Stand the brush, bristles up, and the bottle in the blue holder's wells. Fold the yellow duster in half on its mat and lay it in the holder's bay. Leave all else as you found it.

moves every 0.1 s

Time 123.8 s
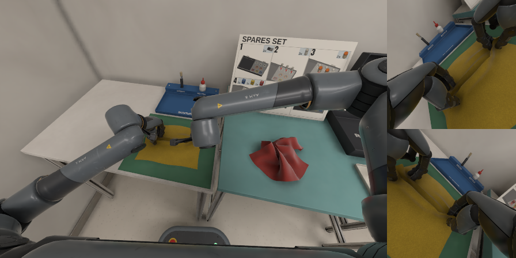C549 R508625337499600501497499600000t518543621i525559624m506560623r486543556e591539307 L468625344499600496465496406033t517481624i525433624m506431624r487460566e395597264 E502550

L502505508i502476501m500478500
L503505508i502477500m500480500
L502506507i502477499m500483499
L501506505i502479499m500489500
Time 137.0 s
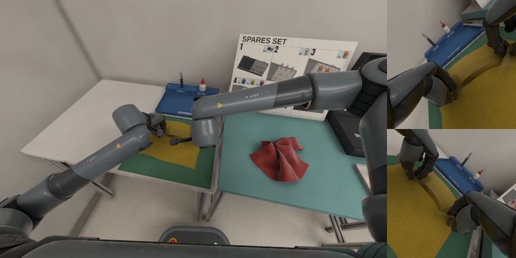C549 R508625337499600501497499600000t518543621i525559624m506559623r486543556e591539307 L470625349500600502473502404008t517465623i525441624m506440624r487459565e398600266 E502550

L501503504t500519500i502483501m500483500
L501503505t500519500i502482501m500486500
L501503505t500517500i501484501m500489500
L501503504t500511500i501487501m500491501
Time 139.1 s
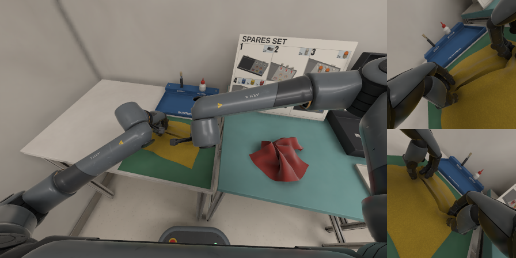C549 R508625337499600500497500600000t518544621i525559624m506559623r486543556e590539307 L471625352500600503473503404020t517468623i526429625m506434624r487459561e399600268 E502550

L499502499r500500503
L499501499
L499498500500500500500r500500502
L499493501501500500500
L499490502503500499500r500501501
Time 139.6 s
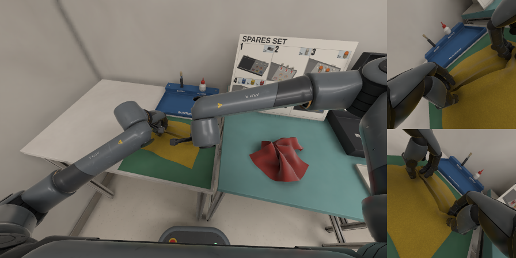C549 R508625337499600500497500600000t518544621i525559624m506559623r486543556e591539307 L471623352500600503473503404022t517470623i526430624m506434625r487459564e399600268 E502550

L500490502505500499500t500506500m500497500r500501503
L500492502505500499500t500511500i500495500m500491500
L500495502503500499500t500512500i501493500m500490500
L500497502502500499500
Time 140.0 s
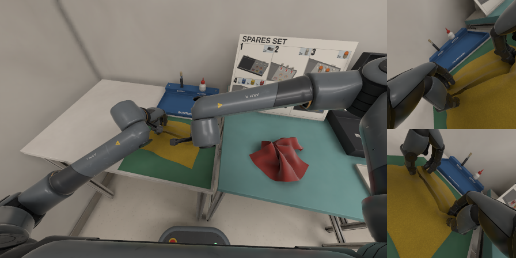C549 R508625337499600500497500600000t518544621i525559624m506559623r486543556e591539307 L471620353502600509473509404037t517480624i526426624m506426625r487460567e399600267 E502550

hold
hold
hold
hold
L499500493496502501500
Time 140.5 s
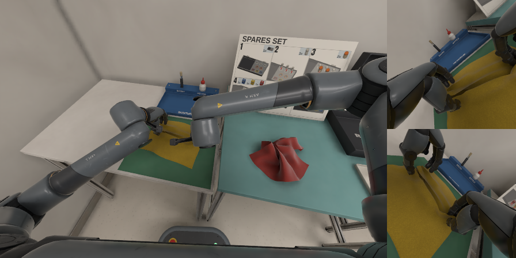C549 R508625337499600500497500600000t518544621i525559624m506559623r486543556e591539307 L471620353503599510473510404044t517483623i526423624m506423625r487460567e399600267 E502550

L497500485492505502500
L496499480489508503500
L495501477487509503500
L496505480490507502500
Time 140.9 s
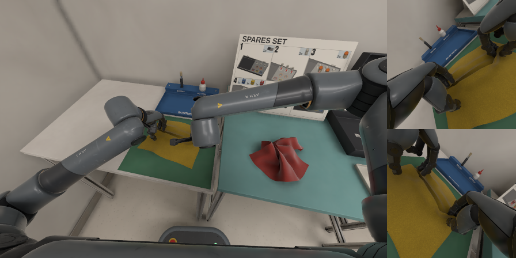C549 R508625337499600500497500600000t518544621i525559624m506559623r486543556e591539307 L469620345499600495463495407044t517483623i526423624m506423625r487460567e396596267 E502550

L497510484494503502500
L497510489498501501500
L498509491
L498506489500498500500
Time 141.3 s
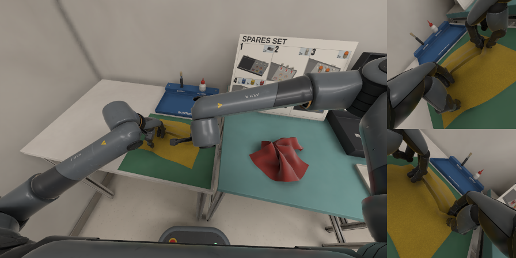C549 R508625337499600500497500600000t518544621i525559624m506559623r486543556e591539307 L468624339497599490460490409044t517483623i526423624m506423625r487460567e394596263 E502550

L498503486500495500500
L498503483499494501500
L497503482499494501500
L498503483499495501500i500505500
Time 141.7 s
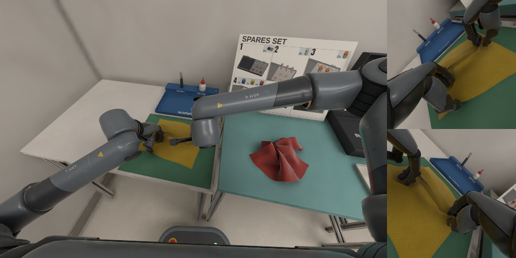C549 R508625337499600500497500600000t518544621i525559624m506559623r486543556e590539307 L467624333498600491468490406046t517483623i527419625m506423625r487460567e392596258 E502550

L501503486499497501500e510517487
L501504487499498501500i499507500e539548477
L501504487499497501500i499507500e563562470
L500505486498496501500e571553470
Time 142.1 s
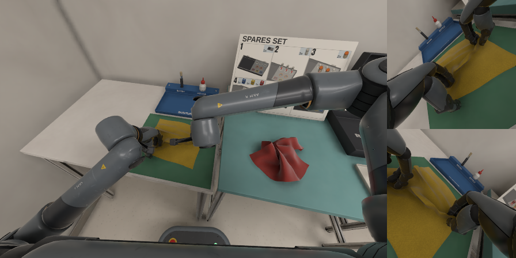C549 R508625337499600500497500600000t518544621i525559624m506559623r486543556e591539307 L467623328499600492473492404046t517484623i527420625m506423625r487460567e407613248 E502550

L499505489497498502500i499508500e550530481
Li499509499e521510493
Li499510499
Li499511499
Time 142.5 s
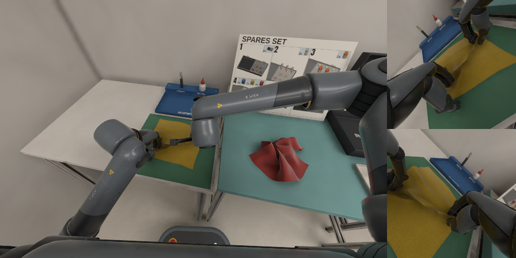C549 R508625337499600500497500600000t518544621i525559624m506559623r486543556e590539307 L467623326498600492475491404046t517484623i527420625m506423625r487460567e420621243 E502550

Li499511499
hold
Li499511499
hold
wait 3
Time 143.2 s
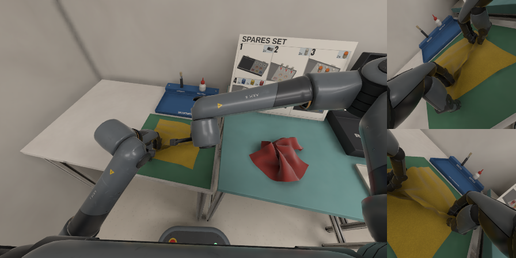C549 R508625337499600500497500600000t518544621i525559624m506559623r486543556e590539307 L467623326498600491475491404044t517484623i526424625m506423625r487460567e420621243 E502550

Li499508498
L499504498
L499502499
L499497501i500502500e505503505
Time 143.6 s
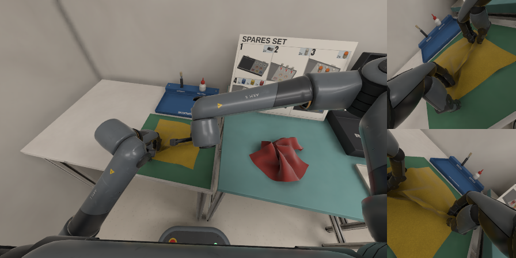C549 R508625337499600500497500600000t518544621i525559624m506559623r486543556e590539307 L467623325497599490475490404041t517484623i526431623m506422624r487460567e420621244 E502550

L500492502i500499500e511505508
L501489507500500500500i500495501e510504512
L501490512502500499500i501493501
L501493517504501499500
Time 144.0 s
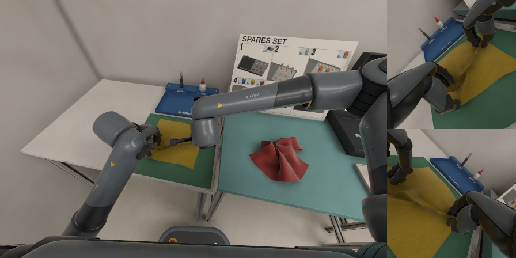C549 R508625337499600500497500600000t518544621i525559624m506559623r486543556e590539307 L467619329498600492474492404043t517483623i526425624m506423625r487460567e424622248 E502550

L501496522505502499500i500497501
L501499524504501499500
L502502523503501499500
L502504520
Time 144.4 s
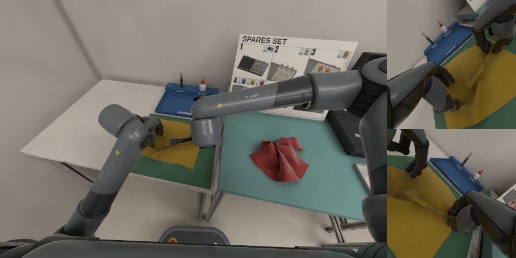C549 R508625337499600500497500600000t518544621i525559624m506559623r486543556e590539307 L468619340499600497472497404044t517483623i526423625m506423625r487460567e424621254 E502550

L501504517
L501504513501500500500
L501503508
L500502504
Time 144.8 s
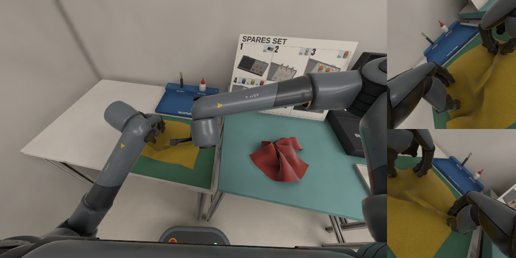C549 R508625337499600500497500600000t518544621i525559624m506559623r486543556e591539307 L468621344499600498472497404044t517483623i526423625m506423625r487460567e425621257 E502550

hold
hold
hold
L500502500
L500507502501500499500
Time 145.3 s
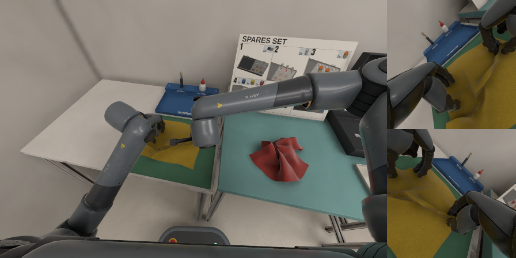C549 R508625337499600500497500600000t518544621i525559624m506559623r486543556e590539307 L468622345499600498472498404044t517483623i526423625m506423625r487460567e425621257 E502550

L500509502502500499500
L500508501502500499500
L500507501
L500506500
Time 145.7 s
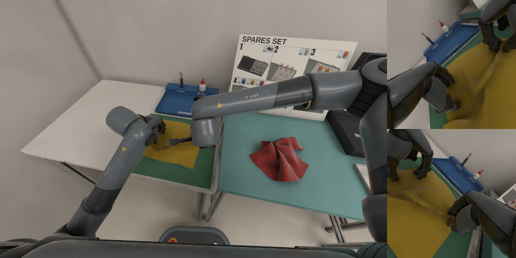C549 R508625337499600501497499600000t518543621i525559624m506559623r486543556e590539307 L468624346501600501472501404043t517483623i526424625m506423624r487460567e425621255 E502550

hold
L499505500i500498500
hold
hold
Lt499500500i500498500m500499500
Li500497500
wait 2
L499504500t500495500i500504500m500504500
hold
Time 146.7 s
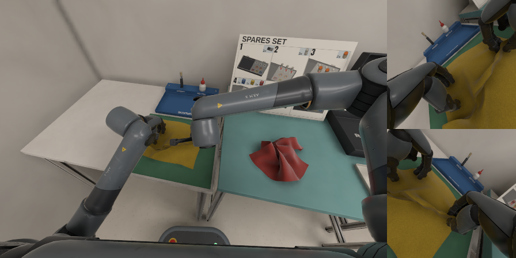C549 R508625337499600501497499600000t518543621i525559624m506559623r486543556e590539307 L468624346501600501472501404043t517483623i526424624m506423624r487460567e425621254 E502550

Lm500504500
L499503500t500495500i500504500m500504500
Lm500504500
L499504500t500495500i500505500m500504500
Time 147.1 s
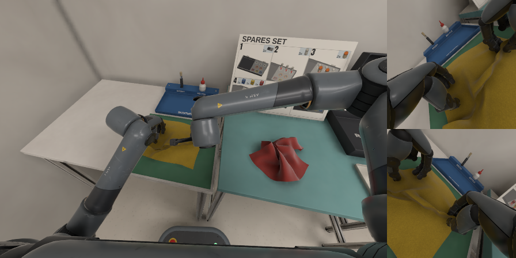C549 R508625337499600500497500600000t518543621i525559624m506559623r486543556e590539307 L468624346501600501472501404036t517479624i526425625m506428624r487460567e425621255 E502550

Lt500495500m500504500
L499504499t500495500i500505500m500504500
Lt500494500i500501500m500504501
Lt500494500m500504501
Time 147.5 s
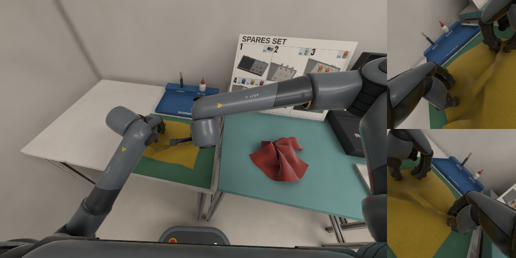C549 R508625337499600500497499600000t518543621i525559624m506559623r486543556e590539307 L468624346501600501472501404030t517476624i526426625m506433625r487460567e425621255 E502550

Lt500494500m500505500
L499504500t500493499m500502499
Lt500493499
hold
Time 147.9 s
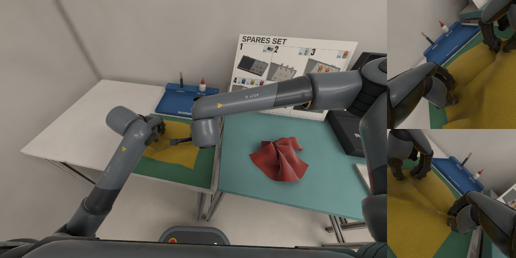C549 R508625337499600500497499600000t518543621i525559624m506559623r486543556e590539307 L468624346501600501472501404024t516471624i526426625m506435624r487460567e425621255 E502550

Lt500495500
L499503499t500496500
Lt500496500
Lt500495500
hold
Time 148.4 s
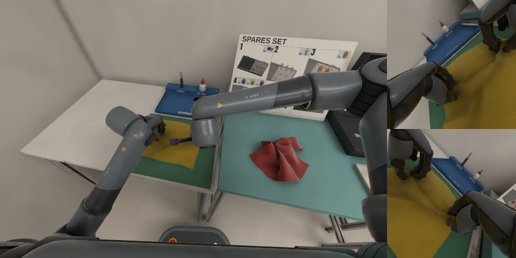C549 R508625337499600500497499600000t518543621i525559624m506559623r486543556e590539307 L468624346501600501472501404018t516464624i526425625m506435624r487460567e425621255 E502550

Lt500495500
Lt500494499
Lt500493499
L500502501t500492499
hold
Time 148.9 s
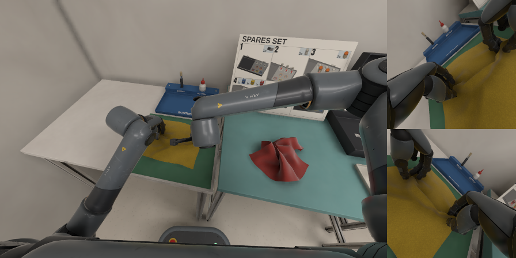C549 R508625337499600500497500600000t518544621i525559624m506559623r486543556e590539307 L468624346501600501472501404010t516458624i526426625m506435624r487460567e425621255 E502550

Lt501495500
L499502500t502490496i499506499m500505499r500499498
Lt503480490i499512497m500511496r500500497
Lt504473485i499517496m500514494r500500497
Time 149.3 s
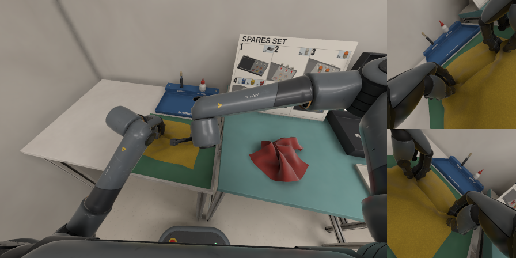C549 R508625337499600500497500600000t518544621i525559624m506559623r486543556e590539307 L468624346501600501472501404000t518448620i526431624m506439624r487460565e425621255 E502550

Lt503479489r500500497
L500503499t502482490r500500497
L500503500r500500497
Lt502488493i499509498m500506498r500500497
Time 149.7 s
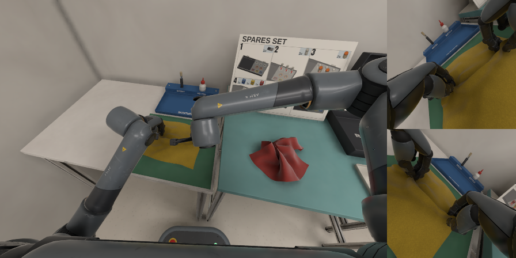C549 R508625337499600500497500600000t518544621i525559624m506559623r486543556e591539307 L468625346501600501472501404000t518441617i525435623m506445621r487460561e425621254 E502550

Lr500500497
L500500500t499513506i500501501m500498504r500500506
Li500502501m500499504
Li500503501m500500503
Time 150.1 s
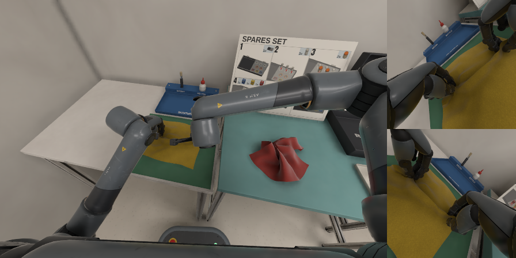C549 R508625337499600500497500600000t518544621i525559624m506559623r486543556e591539307 L468624346501600501472501404000t518446621i525436625m506447624r487460566e425621255 E502550

R500500500 Li500504500m500503501
Li499506500m500504501
Li499507499m500504500
Li499508499m500503500
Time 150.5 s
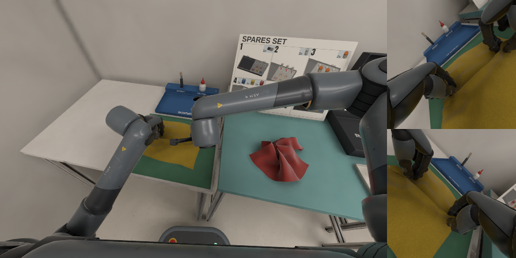C549 R508625337499600500497500600000t518543621i525559624m506559623r486543556e590539307 L468624346501600501472501404000t518450622i525438626m506452625r487460566e425621255 E502550

Li499509499
Lt499502500i500505498m500502499
R500498500 Lt500490496i499511496m500507496r500500498
R500496501499500500500 Lt502479490i499516493m500512493r500500497
